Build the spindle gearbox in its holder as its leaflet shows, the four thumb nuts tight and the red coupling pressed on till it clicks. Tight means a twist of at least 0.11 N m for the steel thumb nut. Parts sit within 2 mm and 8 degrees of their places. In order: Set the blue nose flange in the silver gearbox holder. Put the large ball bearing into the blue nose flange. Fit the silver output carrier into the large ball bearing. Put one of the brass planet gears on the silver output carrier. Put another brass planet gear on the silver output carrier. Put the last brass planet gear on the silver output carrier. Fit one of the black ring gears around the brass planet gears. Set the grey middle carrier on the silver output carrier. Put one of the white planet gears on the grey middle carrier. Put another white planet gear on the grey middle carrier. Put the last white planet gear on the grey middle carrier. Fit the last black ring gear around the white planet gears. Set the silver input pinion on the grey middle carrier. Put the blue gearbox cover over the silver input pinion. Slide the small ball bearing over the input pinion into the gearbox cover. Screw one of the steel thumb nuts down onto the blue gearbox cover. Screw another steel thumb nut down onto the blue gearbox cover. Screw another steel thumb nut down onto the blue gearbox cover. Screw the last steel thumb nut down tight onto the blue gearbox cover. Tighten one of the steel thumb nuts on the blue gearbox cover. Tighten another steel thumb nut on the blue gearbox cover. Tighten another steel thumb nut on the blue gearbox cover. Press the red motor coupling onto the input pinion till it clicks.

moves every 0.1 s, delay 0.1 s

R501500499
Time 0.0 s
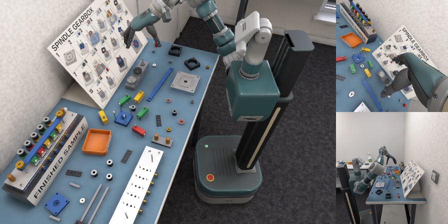C552 R477660454499600500400499499096t515488623i521606624m504606625r487607622l472604602e533648524

B496502502
B487508507
B473515514
B460523521
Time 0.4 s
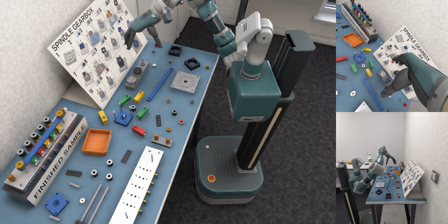C552 R479661452500600500400500498096t515488623i521606624m504606625r487607622l472604602e534648522

B450528526
B445531529
B444531529
B448528528
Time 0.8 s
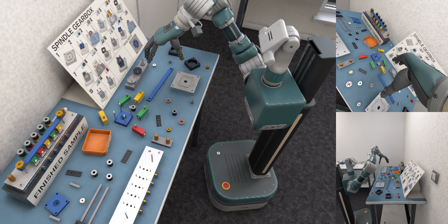C552 R501660432499600500400499491096t515488623i521606624m504606625r487607622l472604602e548648508

B455524524
B466518518
B480512511
hold
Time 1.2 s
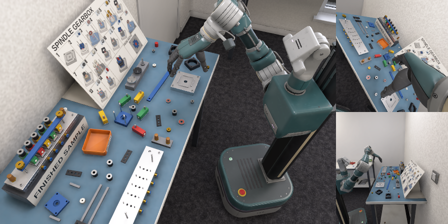C552 R519660417499600500401499485096t515488623i521606624m504606625r487607622l472604602e562649495

hold
hold
hold
hold
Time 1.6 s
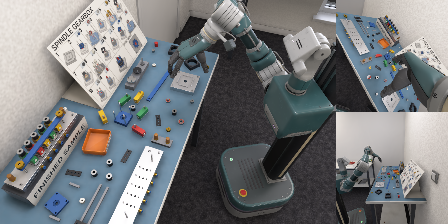C552 R518661417500600500401500484096t515488623i521606624m504606625r487607622l472604602e563649494

hold
hold
hold
R493504499500502500500t500501501i500499501m500498500r500498500l500499501
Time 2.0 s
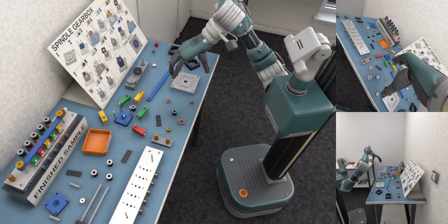C552 R519660417499600500401499484096t515488623i521606624m504606625r487607622l472604602e564648494

R484509499500504500500t500507501i500493501m500493500r500493500l500495503
R473516499500507500500t500511501i500488501m500488500r500488500l500492504
R466520499500509500500t500515501i500486501m500488500r500488500l501492504
R457525498500511500500t500512500i500489500m500488500r500489500l501492504
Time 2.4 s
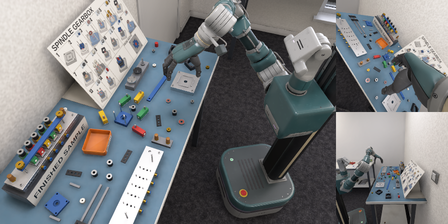C552 R512665417500600500400500491084t515497624i521595626m504597625r488597622l472598606e561650492

R450528498500512500500t500514501m500497500r500494500
R446531499500514500500t500502500i500501500m500499500r500499500l500501500
R444531499500514501500t500499500i500500499m500498500r500498500l500498501
R444531499500514501500i500499500l500497501e482514472
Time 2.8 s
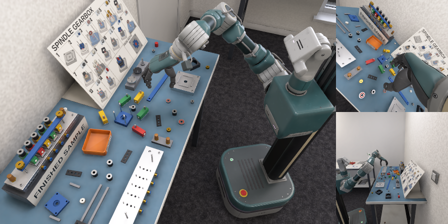C552 R491676416501600500400501508066t515509625i521588626m504590625r488589622l472594608e554655486

R444531498500514501500
R447529499500514501500
R450528499500513501500
R457526499500511501500
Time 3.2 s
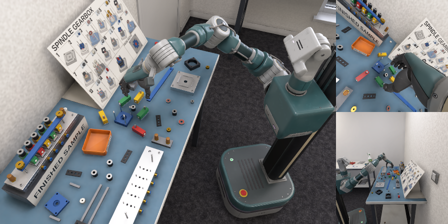C552 R469689416501600500404501527066t515507625i521587626m504588625r488587622l473590609e547661473

R464524498501509501500
R474522499501507501500
R482520499500505501500
R490516499
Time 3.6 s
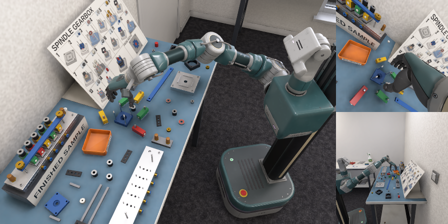C552 R455699416501600500408501538066t515507625i521587626m504588625r488587622l473590609e542669459

R496511499500501501500
R500505499
R502502499
hold
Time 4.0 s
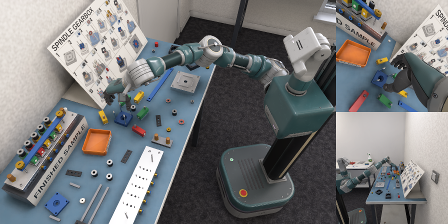C552 R453703416500600500408500540066t515507625i521587626m504588625r488587622l473590609e540672458

R501500499
hold
hold
hold
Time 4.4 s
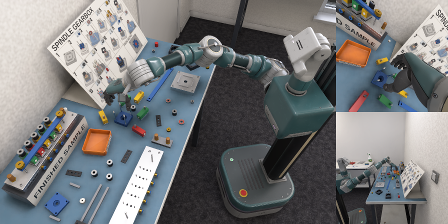C552 R453703416500600500408500540066t515507625i521587626m504588625r488587622l473590609e540673458

hold
hold
R503499499
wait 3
R504507501t500496500i500504500m500503500r500504500l500503499
R507515502500501500500t500495500i500505500m500504500r500505500l500504499
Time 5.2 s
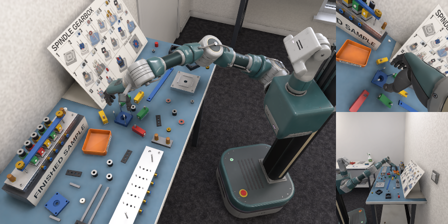C552 R453703416500600500408500540066t515507625i521587626m504588625r488587622l473590609e540672458

R506524503
R503527501
R502530499
R502528499
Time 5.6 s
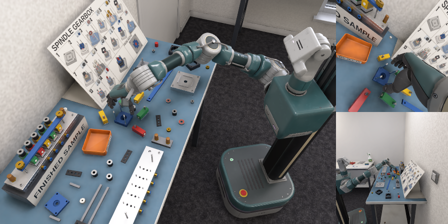C552 R455711417500600500408500540074t515502625i521591626m504591625r488592622l473592608e539674464

R502526500
R501521500
R501515499
R501511499
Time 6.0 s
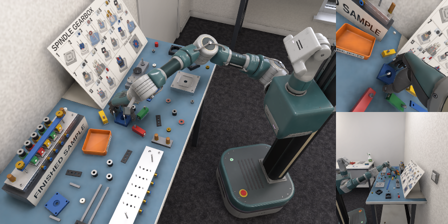C552 R455722417500600500408500540075t515502625i521591626m504591625r488592622l473592608e538678467

hold
hold
hold
Rt500505500i500495500m500494500r500495500l500494501
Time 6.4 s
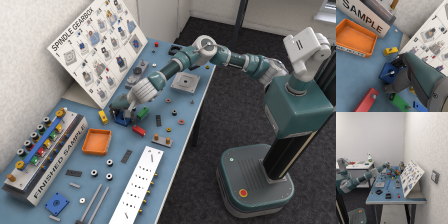C552 R455725416500600500408500540075t515502625i521591626m504591625r488592622l473592608e537679467

Rt500510500i500490500m500489500r500489500l500489501
Rt500511500i500489500m500488500r500488500
Rt500509500i500496500m500495500r500495500l499500499
Rt500503500i500502500m500502500r500496500l499500499
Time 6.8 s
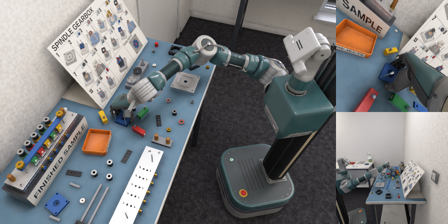C552 R455725417500600500408500540056t515511625i521582626m504581626r488581622l473581609e537679467

Rt500505499i500497499m500498499r500495500l500496500
Rt501513498i500492499m500494499r500498500
Rt501521497i500488499m500493499r500497499
Rr500497499
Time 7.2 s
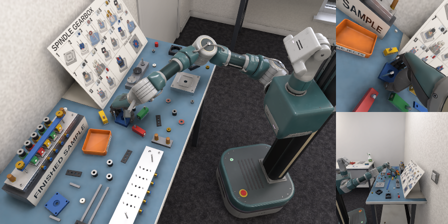C552 R455725416500600500408500540053t516513624i521581625m504581625r487580621l473578609e537679467

Rt501523497i500488499m500492499l500497500
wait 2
Rt500522496
R502498500
R502490500
R502480500
R506467502
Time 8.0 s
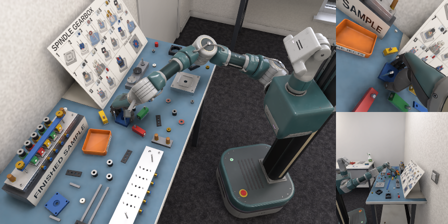C552 R455724417500600500408500540053t516513624i521581625m504580625r487580621l473576609e537678467

R512460507
R523456516
R533459524500499500500
R543467532
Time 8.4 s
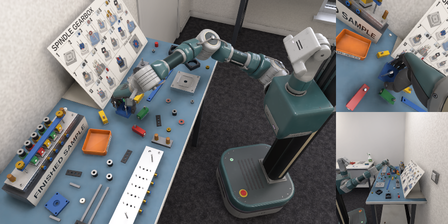C552 R459710419500600500408500540053t516513624i521581625m504580625r487580621l473576609e540672470

R549476536
R553486538500499499500e525487557
R554492538t499521497r501497500e527492556
R555497539500499499500e528498555
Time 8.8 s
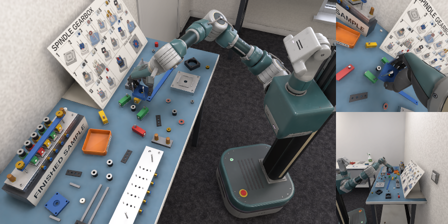C552 R477699434499600500408499539053t516513624i521581625m504580625r487580621l473576609e549664492

R554499539500499499500e529504553
R554502539e531509551
R554504539501499499500e532513548
R551509537501498499500e531518545
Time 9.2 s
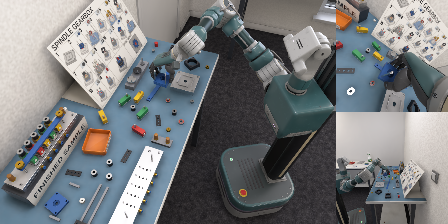C552 R498698450499600499408499538053t515513624i521580625m504580625r488580622l473576609e561664513

R547514533e529522541
R538521527e524524534
R530525520e519523527
R520527513
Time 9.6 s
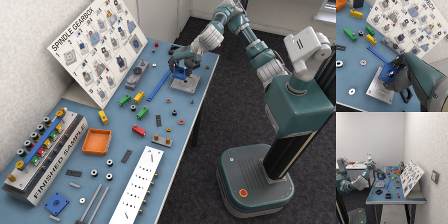C552 R516704464499600500407499536053t515513624i521580625m504580625r488580622l473576609e573672530

R513525507t501520497i499489499m501493499
R506519503
R503512501
R502506499
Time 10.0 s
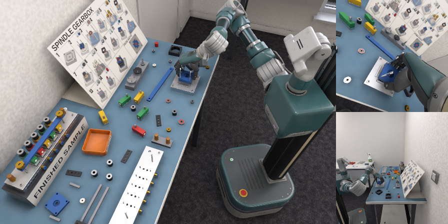C552 R521714468500600500407500537053t515512624i521580625m504580625r488580622l473576609e576679535

hold
R501500499
hold
hold
hold
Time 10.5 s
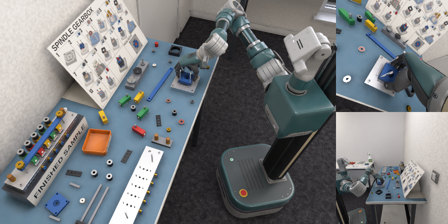C552 R521716468500600500407500537053t515512624i521580625m504580626r488580622l473576609e576679535

hold
R500499499499498500500
R498499499498496501500
R498501500498496501500
R499502500498498501500
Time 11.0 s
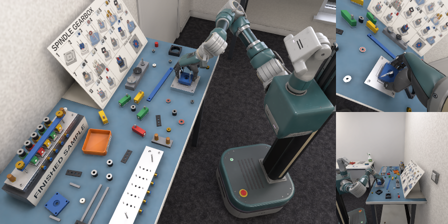C552 R521716468499600498406500534053t515512624i521580625m504580626r488580622l473576609e576680536

R500504499
R501504499
R501503499
hold
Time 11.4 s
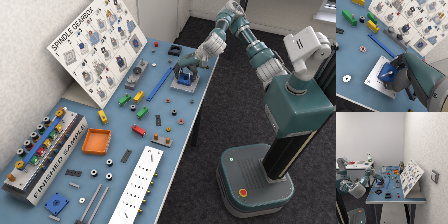C552 R520718468499600497405500533053t515512624i521580625m504580625r488580622l473576609e577682537

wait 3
R501501499t500521497i500489499r500497500
hold
hold
Rt500511499i500495499m500496499r500499500
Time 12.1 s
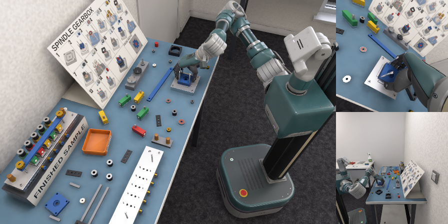C552 R520718468498600497405499533053t515512625i521580626m504580625r488580622l473576609e577682537

Rt501500500i499500500m500500501r501500500
Rt500499500i500501500m500501500r500501500l500501500
Rt500499500i500502500m500502500r500502500l500502500
Rt500499500i500502500m500503500r500503500l500503500
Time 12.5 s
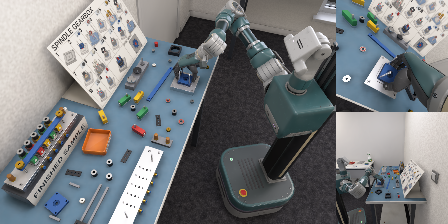C552 R520718468498600497405499533056t516510625i521581625m504580625r488580622l472576609e577682537

Rt500498500i500503500m500504501r500504500l500504500
Rt500494500i500507500m500510501r500507500l500512500
Rt500495500i500505500m500511501l500512499
Rt499497500i500503500m500511501
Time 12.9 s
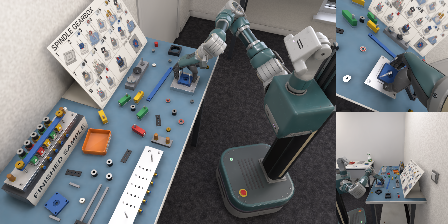C552 R520718468499600497405500533066t516506625i521587626m504586626r488587622l472587610e577682537

Rm500501500
R502494499t500501500m500497500
R502486499t500501500
R501477499
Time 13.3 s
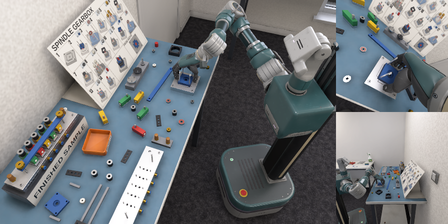C552 R520717468499600497405500532070t515505625i521588626m504590626r488589622l473588610e577682537

R500472500
R500470499e503488497
R501470499
R501472499
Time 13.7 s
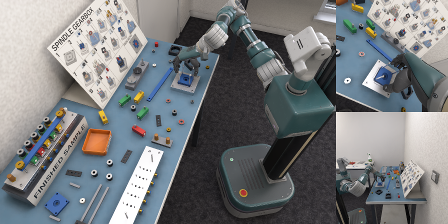C552 R520706468499600497405500533069t515505625i521588626m504589626r488589622l473588610e577679536

R501477499
R501485499
R501492499
hold
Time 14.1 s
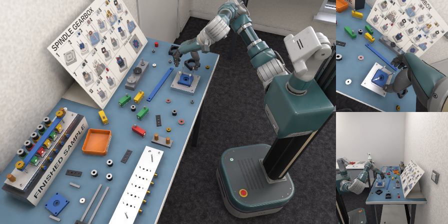C552 R520698468499600497405500532069t515505625i521588626m504589626r488589622l473588610e577675534

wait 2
Ri500501500m500499499
Rt500496500i499505500m500486495r500494499l500502500
Rt500490500i497511500m500465480r500472490l502484501
Rt500486499i495514499m501461463r501454467l506457489
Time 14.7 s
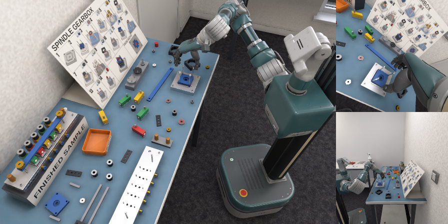C552 R520698468499600497405500533068t515503625i520592626m504579622r488584621l473588610e577674534

Rt500488498i495511498m502473460r502462453l506452463
Ri497505498r501483462l503473452
Rr501497482l500494467
Ri500501500m500499494l500502489
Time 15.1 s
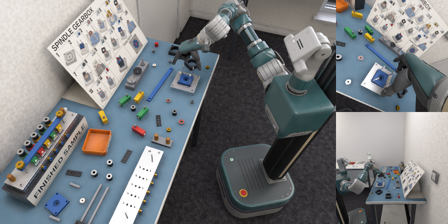C552 R520698468499600497405500533070t515489623i515605624m506544579r489540573l479537568e577674534

Rt500499500m500500496r501500498l501500498
Rr500500498l501500498
Rr500500498
R501500499500499500500t500505502i500494502r500501496l500501497
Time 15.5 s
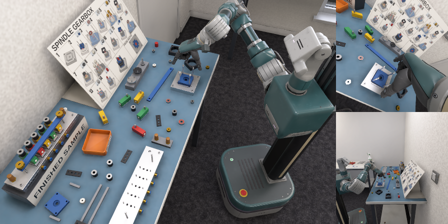C552 R520698468499600497405500533072t515487623i515606624m506543575r490540569l479538562e577674534

R500502494500496500500t500512502i500488502r500501497l500501498
R500504486500491500500t500511501i500487501
R499507475501485500500t500511500i500488496
R498510467501480500500i500490489
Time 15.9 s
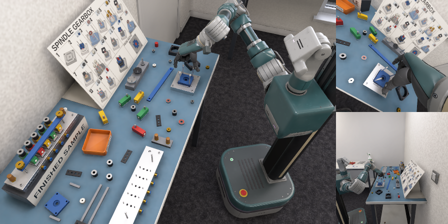C552 R520699465499600497403500525055t515498625i515592625m506543575r490540566l479539559e577675534

R496513459500474500500i501488483e488499491
R496515452500469500500t500501497i501490487e485499489
R496516448500466501500t501506492e481500486
R495517445500465501500t501511484i500497498e477502483
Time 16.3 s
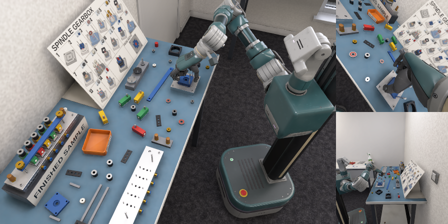C552 R518705448501600499401500488041t515505623i516577608m506543575r490540566l479539559e571673529

R495517447499466501500t500510485i500497500
R495516448499467500500t500509490
R496515454499471500500t499499502i500496499m500500499
R496515459499474501500t500497501i500499500
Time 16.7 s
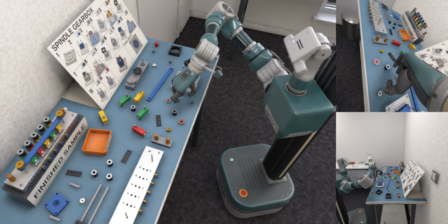C552 R516712427501600500417501445026t516518608i516573608m506543575r490540566l479539559e561674521

R498516468499479501500t501502498i500501500
R498518475499484501500t501503496e486507487
R500516484500490500500
R500512491500495500500t500502499i500499500
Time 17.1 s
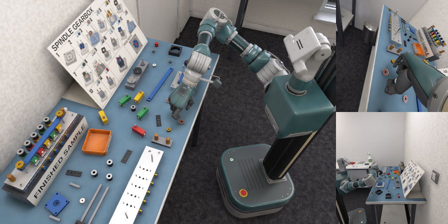C552 R514719415500600500435500424025t517518607i517573608m506543574r490540566l479539559e553677514

R501508497t500506499i501494498m500500499r500500498l500500499
R501504499t500502500i500499500m500500501r500499500l500500501
Ri500502500m500500501r500500501l500500501
Rr500500501
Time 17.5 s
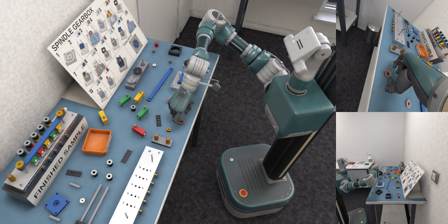C552 R514721414501600500437500423020t517522606i517571607m506543574r490540566l479539560e552678513

hold
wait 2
R499507499
R497514498
R497519498
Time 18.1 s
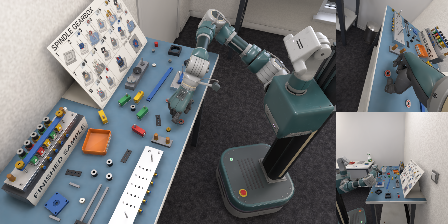C552 R514722413500600500436500423023t517521606i517573607m506543575r490540566l479539560e552679513

R500517498
R501514499
R502510500
R501505500500500501500
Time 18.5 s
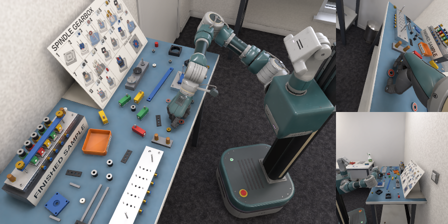C552 R513729413501600500437500423023t517521606i517573607m506543575r490540566l479539560e550682512

Ri500500501
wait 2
R501500499
R501499499t500503500i500498501
Rt501508500i501492501
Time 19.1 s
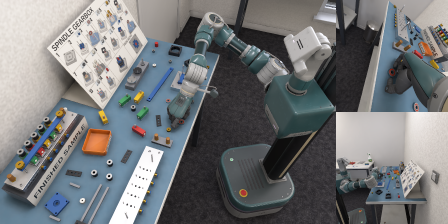C552 R513730413500600500436500423023t517521606i517573607m506543575r490540566l479539560e550682513

Rt501508500i501494500
Rt500502499i500498499m500500499r500500499l500500499
Rt500502499i500498499m500500497r500500497l501500497
Ri500498499
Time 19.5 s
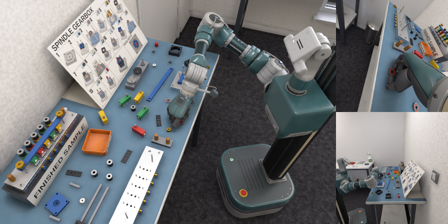C552 R513730413500600500437500423013t517527606i517568607m506543574r490540566l479539559e550682513

Rm500500497r500500497l501500497
Rt500502499i500497499m501500497r500500497l500500497
Rt500503499m501500497r500500497
Rm500500497r500500497l500500498
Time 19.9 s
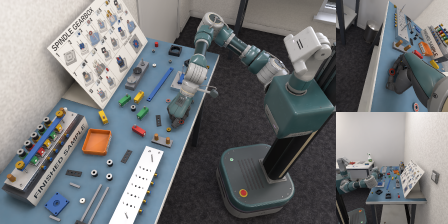C552 R513730413500600500437500423011t517529605i517566607m506544570r490540562l479539555e550682513

Ri500497500m500500497l500501498
Rm500500497r500501498
R501496500l500501499
R501489500t501503500i501496499m500501498l500501499
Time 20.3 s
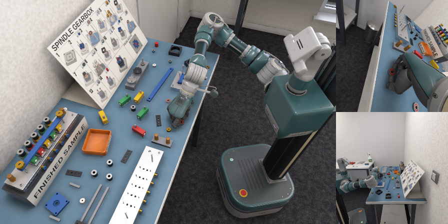C552 R513730413500600500437500423011t517529605i517566608m507544566r490540559l479540553e550682513

R501479500r499501499
R502470501500501500500
R503461508500506500500t500504499r500501499e511483503
R503454518500512500500t500505498r500501499e517480509
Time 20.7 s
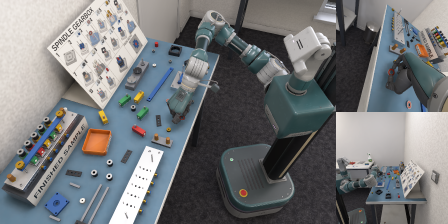C552 R513721414500600500436500423011t518529607i518565608m507545564r490541558l478541552e551680513

R505454532501520500500e523481516
R507462546501528500500e528486523
R509474555501534500500e532491527
R509485558501537500500e531497528
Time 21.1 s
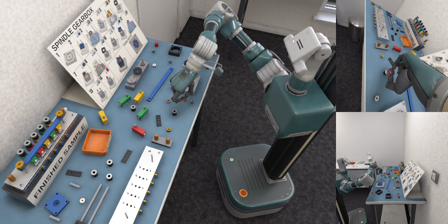C552 R515704428500600500415500447010t518529606i518565608m507545564r490542557l478541552e560672518

R509494557501537500500e528502525
R508498556501536500500e524505522
R508500552501533499500e521507519
R507500546501529499500e517507515
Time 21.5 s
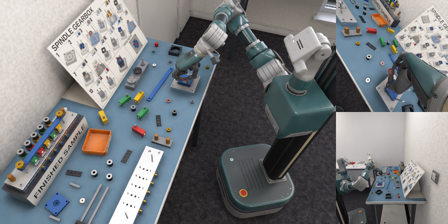C552 R518701452499600499400499494010t518529606i518565608m507545564r490542557l478541552e571672529

R506503538502525499500
R505508530502520500500
R504512521501514500500
R503512511501508500500
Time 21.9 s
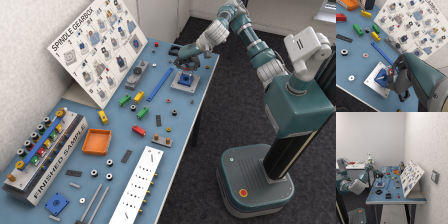C552 R520703466499600499403500525010t518529606i518565608m507545564r490542557l478541552e577675534

R502509504
R501505500
hold
hold
